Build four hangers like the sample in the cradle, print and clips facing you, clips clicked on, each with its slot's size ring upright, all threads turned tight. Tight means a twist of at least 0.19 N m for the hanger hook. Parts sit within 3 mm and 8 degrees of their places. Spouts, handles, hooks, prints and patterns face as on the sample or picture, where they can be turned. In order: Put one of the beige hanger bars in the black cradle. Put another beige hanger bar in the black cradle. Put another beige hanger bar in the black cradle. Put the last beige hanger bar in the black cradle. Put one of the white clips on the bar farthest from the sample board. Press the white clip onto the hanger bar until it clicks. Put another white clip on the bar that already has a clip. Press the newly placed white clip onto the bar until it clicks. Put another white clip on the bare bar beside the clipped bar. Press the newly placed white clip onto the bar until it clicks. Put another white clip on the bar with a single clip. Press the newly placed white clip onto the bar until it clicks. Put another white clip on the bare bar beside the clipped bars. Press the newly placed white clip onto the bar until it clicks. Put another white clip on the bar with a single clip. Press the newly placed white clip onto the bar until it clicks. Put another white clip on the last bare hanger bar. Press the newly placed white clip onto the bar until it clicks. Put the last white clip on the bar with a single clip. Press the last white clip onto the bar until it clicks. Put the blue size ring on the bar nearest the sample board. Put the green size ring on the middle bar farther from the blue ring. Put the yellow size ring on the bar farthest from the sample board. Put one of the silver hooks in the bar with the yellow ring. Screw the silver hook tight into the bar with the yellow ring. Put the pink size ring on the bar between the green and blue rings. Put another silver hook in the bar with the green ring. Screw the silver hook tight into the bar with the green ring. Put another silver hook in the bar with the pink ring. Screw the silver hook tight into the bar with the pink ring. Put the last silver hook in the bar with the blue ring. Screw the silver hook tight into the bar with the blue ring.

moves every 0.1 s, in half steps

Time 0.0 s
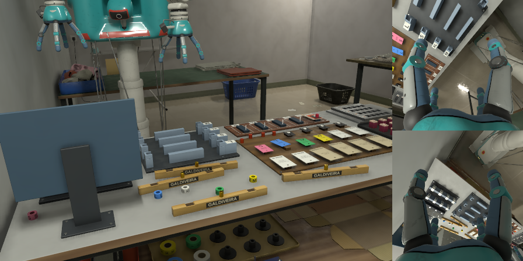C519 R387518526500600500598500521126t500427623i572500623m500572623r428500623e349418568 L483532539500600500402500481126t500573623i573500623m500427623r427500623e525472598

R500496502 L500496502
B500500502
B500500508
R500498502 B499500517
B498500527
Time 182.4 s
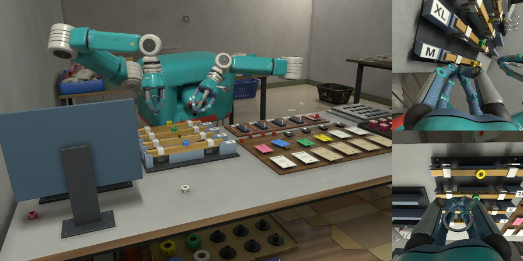C519 R461572521499600494589498455000t500495622i505500623m500506623r493500623e388514528 L494581544451571449516449415002t500508623i507500623m500493624r493500623e592552584

R560516582t500511493i483500488m499480486e564466484
R540528556e551480487 Lm500506496
R521532528
R506526509m499481487
R501512504m499481487 Li494500497r506500497
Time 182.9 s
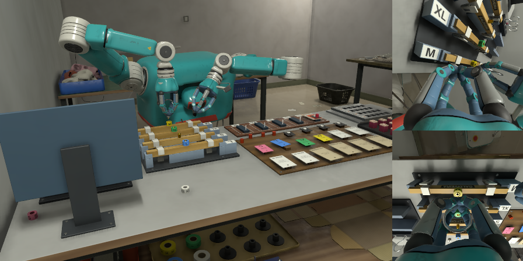C519 R469579531499600495589498455000t500494622i505500623m500506623r493500623e399509524 L495581544451571449516449415002t500508623i507500623m500492623r493500623e592553584

R500502502i483500489m499481487
Rm499481487
Rm499481487
Rm499481486r520500486
Rm499481486 Lt500497498
R498500500503500496500m499481487
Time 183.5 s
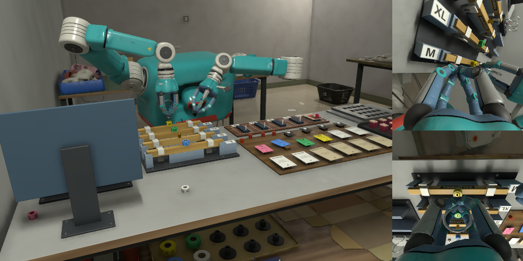C519 R469580531500600495589498455000t500494622i505500623m500506623r494500623e399509524 L495581544451571449516449415002t500508623i507500623m500492623r493500623e592553584

R498506500505500493500m498481487 Li495500497
R498510500m498481487 Lm500506497
R498510502m498481487 Lt500496498r505500497
R500508502m498481487
R500504502m498481487
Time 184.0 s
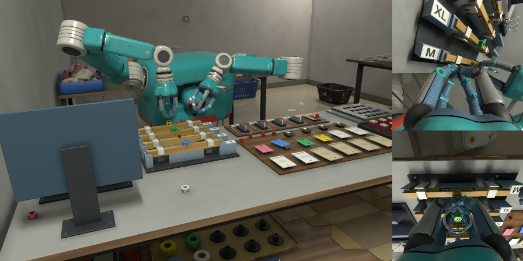C519 R469583531502600497589497455000t500494622i505500623m500506623r494500623e397511523 L495581544451571449516449415002t500508623i507500623m500492623r493500623e592553584

R500502502m498481487 Lt500499500i499500500m500501500r500500499
Rm498481487 Lt500498500i499500500r499500500
Rt499512493m498481487 Li499500500r501500500
Rt499512493m498481487 Lt500497499i499500499
Rt499511493i484500489m498482488r519500487 Lt500498498i497500497m500503497r502500497
Rt500506497i492500496m499491495r510500495 Lt500497497i496500496m500504496r502500496
R500498500t500500499i500500501m500501500r500500501 Lr502500497
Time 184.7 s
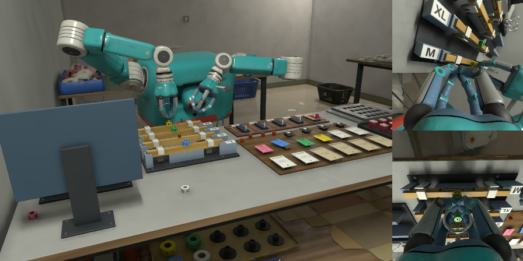C519 R469583531502600497589497455000t500494623i505500623m500506623r493500623e397511523 L495581544451571449516449415002t500508623i507500623m500492623r492500622e592553584

Rt500498500i501500500m500502500r498500500
Rt500497499i502500499m500503499r498500499
R500490502t500497500i504500499m500503500r497500499
R498474502t500492500i511500499m500508500r491500499
R500464502502502500500t500490501i512500500m500510501r489500500
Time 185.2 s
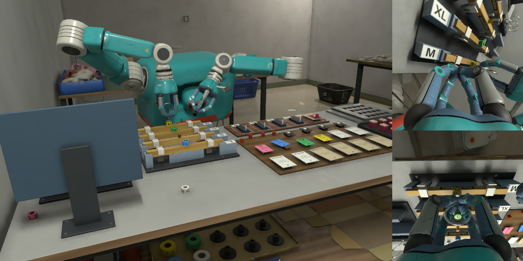C519 R469580531502600498589497455012t500487623i512500622m500512623r487500622e397511524 L495581544451571449516449415002t500508622i507500622m500492622r492500621e592553584

R500464500502508500500
R500468500504516503500m500506500r495500501
R498472500504522503500t500498500m500503500
R500480502504530503500 Lm500504498
R500490502502542502500e505486507
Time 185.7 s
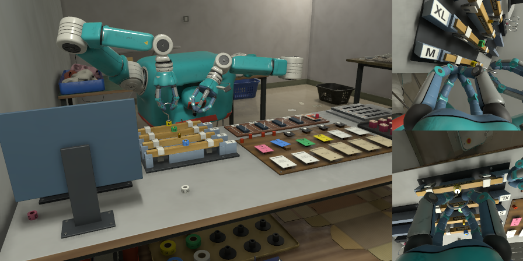C519 R469573531500600500578500438026t500480623i520500623m500519623r480500623e397509525 L495581544451571449516449415002t500508622i507500622m500492622r492500621e592553584

R500496502500558502500e504484509
R500496502500574500500
R498498502500584500500 L498498502
R500498500500586500500
R500498502500588500500e504484511
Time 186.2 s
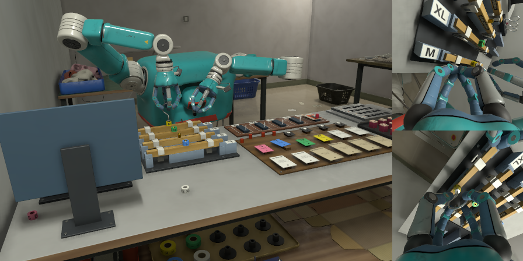C519 R469573531500600500518500402026t500480623i520500623m500520623r480500623e397506527 L494581544451571449516449415002t500508622i507500622m500492622r492500621e592553584

R500498502500588500500
R500498502500578500500
R500498502500564500500t500499500m500501500
R501500496503548505500t500491500i510500501m500510500r490500500
R503502493508532514500t500485500i518500500m500515500r482500499e531486498
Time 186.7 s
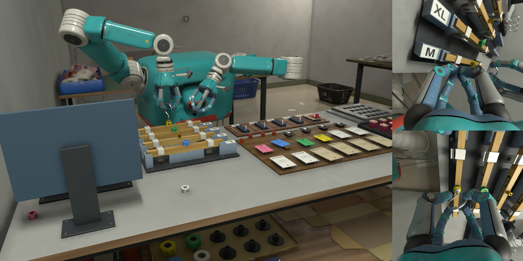C519 R469574530497600502460501408036t500475623i524500623m500524623r476500623e399503529 L494581545451571449516449415002t500508622i507500622m500492622r492500621e592552584

R507504487511524518500i519500500r481500499 L491500492
R509504485511522518500i509500500r491500500 L480502478
R505506485510522520500i501500500r499500500 L467506469
R505506485512522521500 L464512465
R507506487513520519500 L474514475
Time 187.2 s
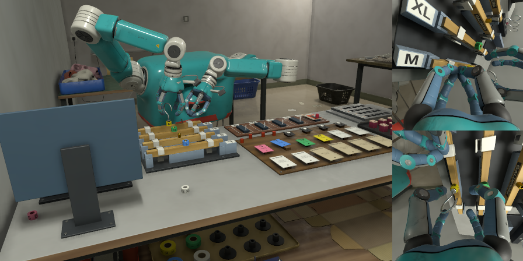C519 R471576526481597515442501419056t500465623i536500623m500534623r464500623e411501526 L488584538451571449516449415002t500508622i507500622m500492622r492500621e586554580

R507506487511520518500 L486512489502500500500
R503502493508514514500 L496506499
R502500498 L500502502
hold
hold
hold
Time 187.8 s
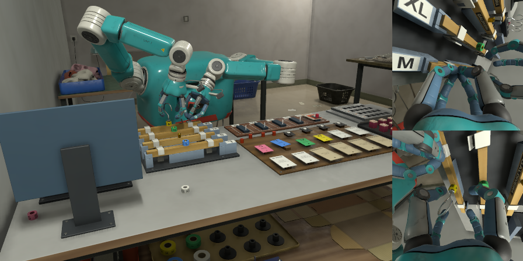C519 R471577525475594522436500424056t500465623i535500623m500535623r465500623e417502524 L487586537451571449516450415002t500508622i507500622m500492622r492500621e584555580

hold
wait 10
R500498510 L500508500
R505498519 L500518500498498500500
R518496526 L500522502
R528496526 L499522504m500504499
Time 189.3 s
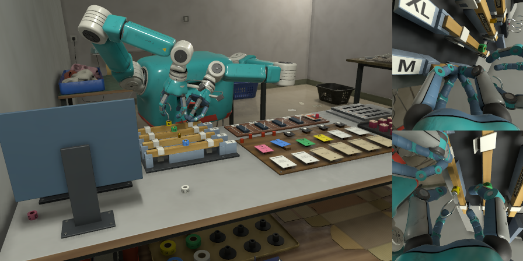C519 R473577528475594521436500423056t500465623i535500623m500535623r465500623e418502524 L487588537451570448517449416001t500508622i507500621m500493621r492500622e584557580

R536498513 L502524502502500498500i498500499m500503499
R539498497 Lt500498499
R536498480r501500500e535500498 Li499500500m500502500
R526496468r504500500 Lm500501500
R511496461r508500500
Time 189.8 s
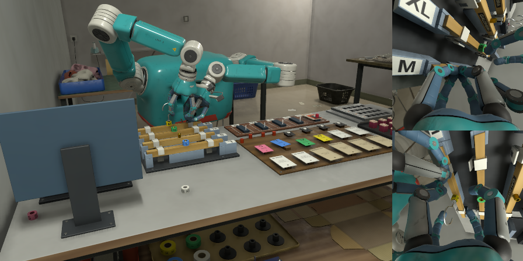C519 R480577526475594521436500423056t500465623i535500623m500535623r457500624e426502524 L487588537451570447517448416000t500508622i506500621m500494621r491500622e584558580

R493496460r511500499 Li499500500
R475496469r513500498 Li500500499
R463498479r511500498 Lm500499500
R458500498
R462500517 Li500500501
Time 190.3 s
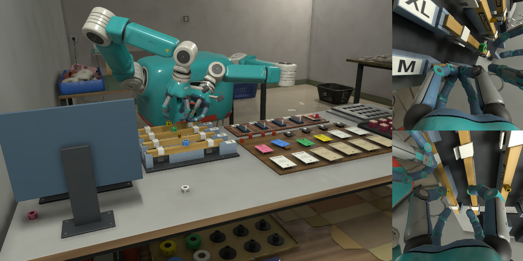C519 R474577520475594522435500424056t500465623i535500623m500535623r473500622e420503523 L487588537451570448517449416000t500508622i506500619m500494620r491500622e584558580

R474498532r496500501 Li500500501
R491498539r495500501 Lm500499501
R509498538r495500501
R522498533r496500501e525486509 Lm500498501
R535498519
